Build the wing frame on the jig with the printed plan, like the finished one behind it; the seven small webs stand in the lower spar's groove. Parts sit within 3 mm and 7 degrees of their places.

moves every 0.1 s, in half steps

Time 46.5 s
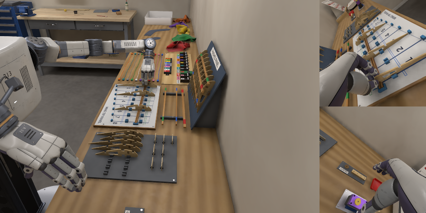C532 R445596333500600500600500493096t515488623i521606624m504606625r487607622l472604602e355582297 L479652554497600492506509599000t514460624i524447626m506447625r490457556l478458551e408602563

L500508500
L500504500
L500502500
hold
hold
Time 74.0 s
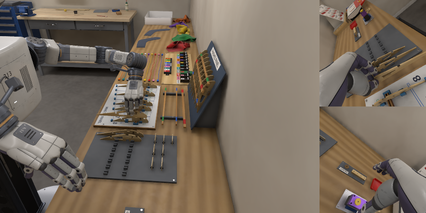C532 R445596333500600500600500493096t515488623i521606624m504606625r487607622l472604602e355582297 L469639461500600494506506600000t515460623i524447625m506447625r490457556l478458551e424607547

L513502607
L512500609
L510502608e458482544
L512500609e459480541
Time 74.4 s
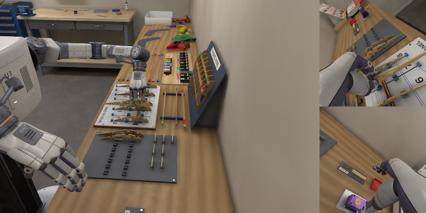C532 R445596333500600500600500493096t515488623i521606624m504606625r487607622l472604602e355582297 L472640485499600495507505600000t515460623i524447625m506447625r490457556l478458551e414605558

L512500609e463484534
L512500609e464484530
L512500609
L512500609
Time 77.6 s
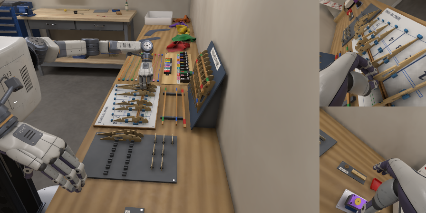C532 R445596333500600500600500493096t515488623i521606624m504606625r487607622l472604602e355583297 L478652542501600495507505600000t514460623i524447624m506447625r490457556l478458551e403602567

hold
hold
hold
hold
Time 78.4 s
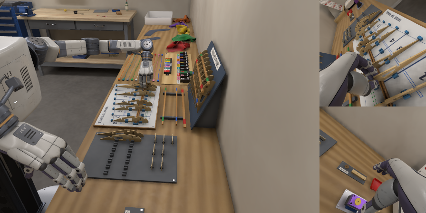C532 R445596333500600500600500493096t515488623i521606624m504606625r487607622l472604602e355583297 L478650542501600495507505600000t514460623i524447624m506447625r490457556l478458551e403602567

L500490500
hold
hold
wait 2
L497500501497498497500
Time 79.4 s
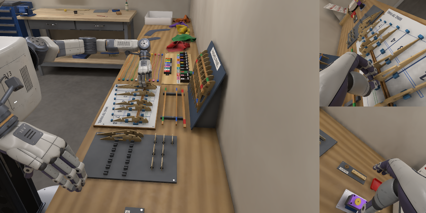C532 R445596333500600500600500493096t515488623i521606624m504606625r487607622l472604602e355583297 L477649542509599490506509599000t514460623i524447624m506447625r490457556l478458551e398602569

L503508499
L501510498
L500510500
L499510502
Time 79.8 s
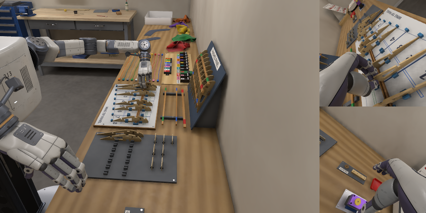C532 R445596333500600500600500493096t515488623i521606624m504606625r487607622l472604602e355583297 L478651542509599490506509599000t514460623i524447624m506447625r490457556l478458551e399602569

L499510502
L500510500
L501510498
hold
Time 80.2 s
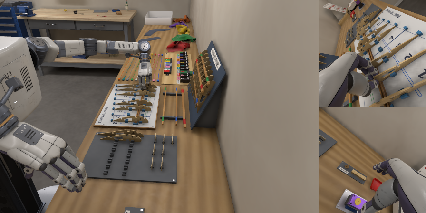C532 R445596333500600500600500493096t515488623i521606624m504606625r487607622l472604602e355583297 L478653542509599490506509599000t514460623i524447624m506447625r490457556l478458551e399603569

L500502500
hold
hold
Lt502492498i499504499m500505498
Lt501497499i500501499m500502499
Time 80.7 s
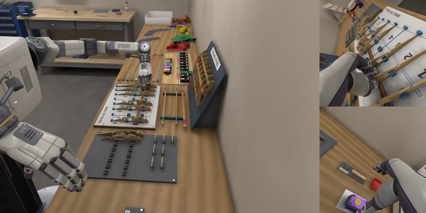C532 R445596333500600500600500493096t515488623i521606624m504606625r487607622l472604602e355583297 L478653542509599490506509599000t515461623i524447625m506447625r490457556l478458551e399603569

Lt500501500i500499500m500499500
Lt500503500i500497500m500497500
hold
hold
L500498500i500498500m500497500r500501504l500501501
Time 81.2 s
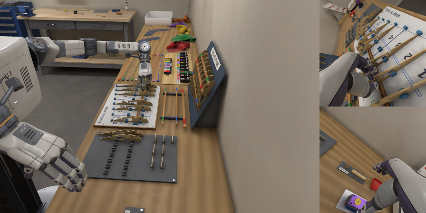C532 R445596333500600500600500493096t515488623i521606624m504606625r487607622l472604602e355583297 L478653542509599490506509599005t515464624i524444625m506444625r490457556l478458551e399603569

L500490500i500498500l501502505
L500476500t500501501i500498501r500502507l500501504
L499456497t500502501i500498501l500501503
L498442490m500499500r500500503l500500502
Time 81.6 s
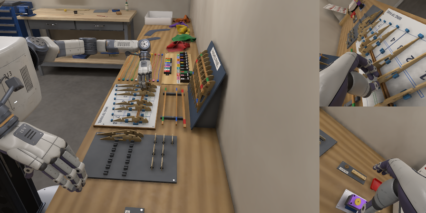C532 R445596333500600500600500493096t515488623i521606624m504606625r487607622l472604602e355583297 L478648542509599490506509599009t514465624i524441625m506441625r490459563l478460556e398602569

L496448470r500500502
L495464447r500500502l500500502
L493484420501500503500
L489494398l500500502e508498497
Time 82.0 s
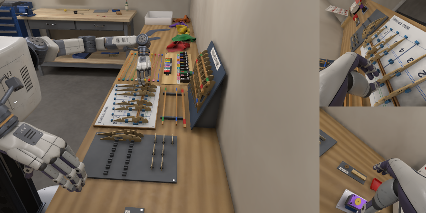C532 R445596333500600499600500493096t515488623i521606624m504606625r487607622l472604602e355583297 L477640531508599491506508599010t514466624i524441626m506441625r490459565l478460558e398600569

L488500387501500503500l501500501
L488500387501500503500l501500501
L488500387500500504500
L488500387500500504500
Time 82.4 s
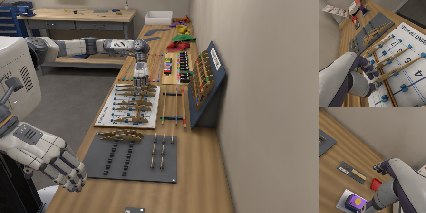C532 R445596333500600499600500493096t515488623i521606624m504606625r487607622l472604602e355583297 L474640507506600492506507600010t514466624i524441626m506441625r490459565l479460559e403602567

L489500385501500503500
L489500385501502503500e544512467
L488498387501502503500e548508462
L489498385501500503500
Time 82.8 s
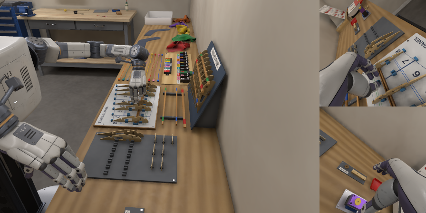C532 R445596333500600499600500493096t515488623i521606624m504606625r487607622l472604602e355583297 L472640486504600493507506600010t514466624i524441626m506441625r490459565l479460559e412605560

L488500387501500503500
L487500384500500504500
L489500385r500501501
L488500387501500503500e552506434
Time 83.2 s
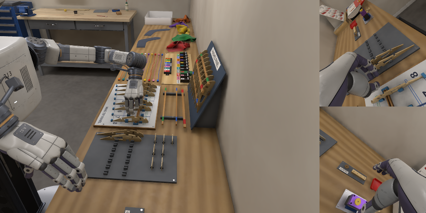C532 R445596333500600499600500493096t515488623i521606624m504606625r487607622l472604602e355583297 L469640458501600494506506600010t514466624i524441626m506441625r490460566l479460559e424608547

L487500393e548502434
L489504403499500502500e541506435
L492520426499500502500e528510449
L496534452e514516465
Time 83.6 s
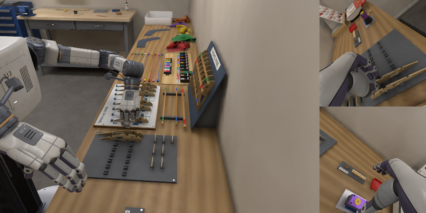C532 R445596333500600499600500493096t515488623i521606624m504606625r487607622l472604602e355583297 L467641439499600495507505600010t514466624i524441626m506441625r490460566l479460559e433609534

L497536477
L497528492
L500516500
hold
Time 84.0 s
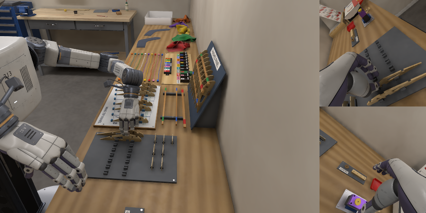C532 R445596333500600499600500493096t515488623i521606624m504606625r487607622l472604602e355582297 L466648435499600495506505600010t514466624i524441626m506441625r490460566l479460559e433612532

L500500500
hold
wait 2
L499500502
L501500503
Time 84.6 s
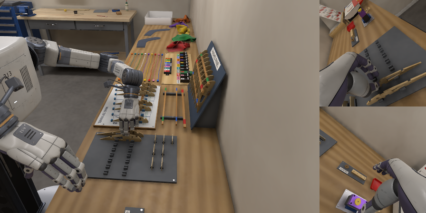C532 R445596333500600500600500493096t515488623i521606624m504606625r487607622l472604602e355582297 L466648435499600495506505600010t514466624i524441626m506441625r490460566l479460559e432612532

hold
hold
hold
L500506500
L499512502
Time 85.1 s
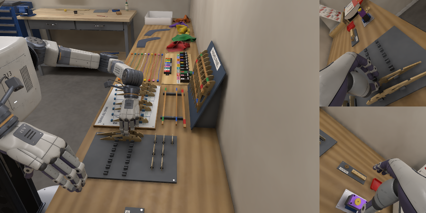C532 R445596333500600500600500493096t515488623i521606624m504606625r487607622l472604602e355582297 L466649435499600495506505600010t514466624i524441626m506441625r490460566l479460559e432612532

L499522502
L500526500
L498524499
L500516500
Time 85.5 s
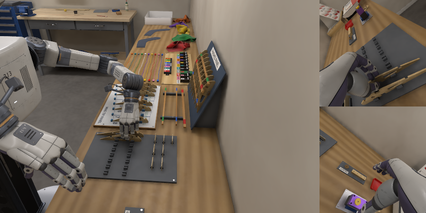C532 R445596333500600500600500493096t515488623i521606624m504606625r487607622l472604602e355582297 L466653435499600495507505600010t514466624i524441626m506441625r490460566l479460559e431615532

L500508500
hold
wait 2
Lt501495500i500506500m500504500
hold
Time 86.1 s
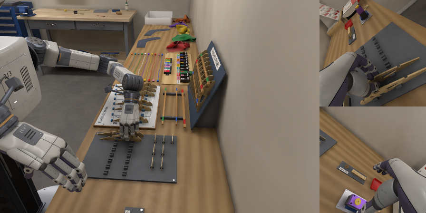C532 R445596333500600500600500493096t515488623i521606624m504606625r487607622l472604602e355582297 L466654435499600495506505600008t515465624i524442626m506441625r490460566l479460559e431615532

Lt500495500i500506500m500504501
Lt500495500i500505499m500504500
Lt500500499i499501499m500505500
Lt500495498i499504499m500502499r500500499
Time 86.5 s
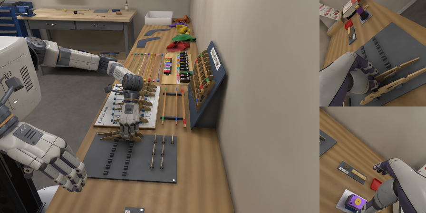C532 R445596333500600500600500493096t515488623i521606624m504606625r487607622l472604602e355582297 L466654435499600495506505600000t515461625i525447626m506446626r490460566l479460559e431615532

Lt501489496i498506498m500503498r500500498l500500498
L500498500t502483494i498508497m499504496r500500497
L500492500i498508497m499505497r500500497l501500497
L500484500r500500497
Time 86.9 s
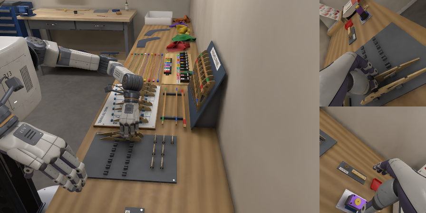C532 R445596333500600500600500493096t515488623i521606624m504606625r487607622l472604602e355582297 L466653435499600495506505600000t515460624i524447626m506446625r490460564l479460557e431615532

L502470501t502486495r500500497l501499498
L502450501r500500497l500500498
L501442507
L502446521m500506497r500500497l500500498
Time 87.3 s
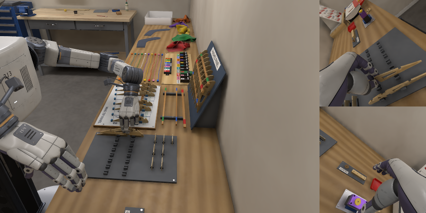C532 R445596333500600500600500493096t515488623i521606624m504606625r487607622l472604602e355582297 L466646435499600495506505600000t515460624i524447626m506446625r490460561l479460555e433611532

L505464542
L510484566
L515496588r500499498l500499498e467488558
L515500601e460486563
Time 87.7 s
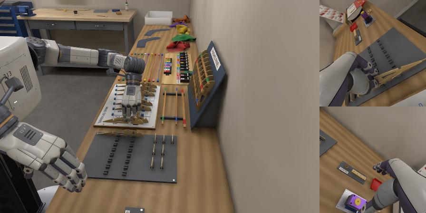C532 R445596333500600500600500493096t515488623i521606624m504606625r487607622l472604602e355582297 L468639449499600495506505600000t515460624i524447626m506446625r491460558l479460552e428608541

L517500607
L517502607r499498499l500499499
L515504597
L513506583
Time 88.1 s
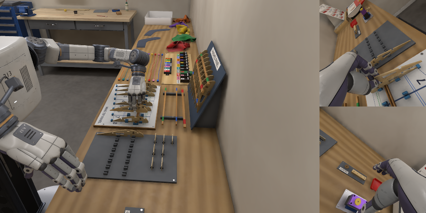C532 R445596333500600500600500493096t515488623i521606624m504606625r487607622l472604602e355582297 L472639471499600494506506600000t515460624i524447626m506446625r490458556l478458551e419606553

L508518559
L507534534
L502542514
L502534505
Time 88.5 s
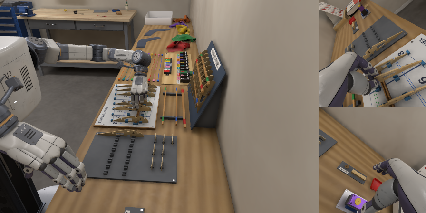C532 R445596333500600500600500493096t515488623i521606624m504606625r487607622l472604602e355582297 L473645480499600495507506600000t515460624i524447626m506446625r490458556l478458551e415608556

L500522500
hold
hold
hold
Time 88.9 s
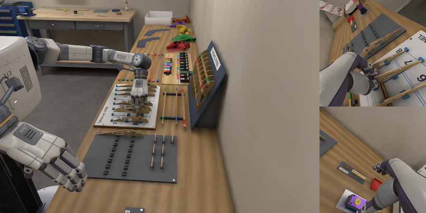C532 R445596333500600500600500493096t515488623i521606624m504606625r487607622l472604602e355582297 L473648480499600495506505600000t515460624i524447626m506446625r490458556l478458551e415609556

hold
L500500500500498500500
L504502500498492504500
L506506501496488505500
L504508500497490503500
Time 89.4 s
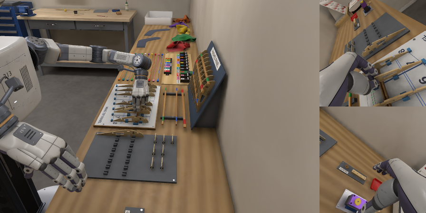C532 R445596333500600500600500493096t515488623i521606624m504606625r487607622l472604602e355582297 L474649480498600493502507600000t515460624i524447626m506446625r490458556l478458551e414609556

L500508500e498496504
L500510500
L500510500
L500510500
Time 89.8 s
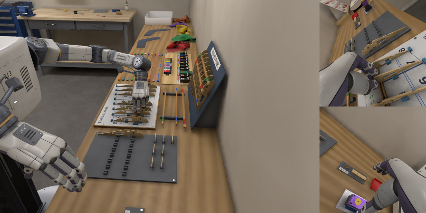C532 R445596333500600500600500493096t515488623i521606624m504606625r487607622l472604602e355582297 L474651480498600493499507600000t515460624i524448626m506446625r490458556l478458551e414609556

L500512500
L498514499
L500500500500500500500
L502492501500500500500
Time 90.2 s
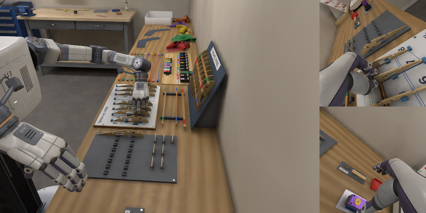C532 R445596333500600500600500493096t515488623i521606624m504606625r487607622l472604602e355582297 L474651480498600492499508600000t515460624i524448626m506446625r490458556l478458551e414610556

hold
hold
hold
hold
L498496499
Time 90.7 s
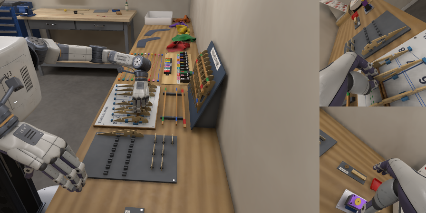C532 R445596333500600500600500493096t515488623i521606624m504606625r487607622l472604602e355582297 L474651480497600493499507600000t515460624i524448626m506446625r490458556l478458551e414609556

L498492499
L500488500
L500490500
L500494500
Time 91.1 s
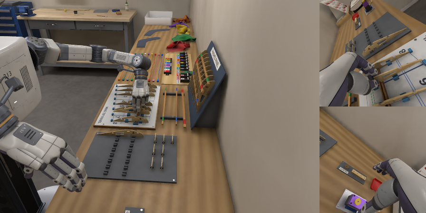C532 R445596333500600500600500493096t515488623i521606624m504606625r487607622l472604602e355582297 L474649480497600493499507600000t515460624i524448626m506446625r490458556l478458551e414609557

Li497509497m499505498r500499500
hold
hold
hold
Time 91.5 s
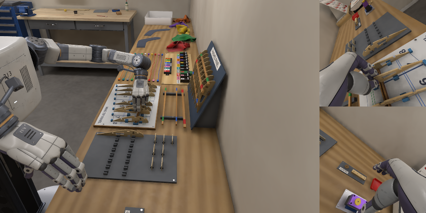C532 R445596333500600500600500493096t515488623i521606624m504606625r487607622l472604602e355582297 L474649480497600493499507600000t514460624i523448626m506446625r490457556l478458551e414609557

L497504501498502495500
L497506501499502493500
L497508501
L498508499
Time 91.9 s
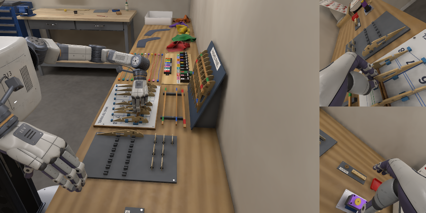C532 R445596333500600500600500493096t515488623i521606624m504606625r487607622l472604602e355582297 L473650480501600492500508600000t514460624i523448626m506446625r490457556l478458551e413609557

L501510498
L501510498
L500512500
L500510500
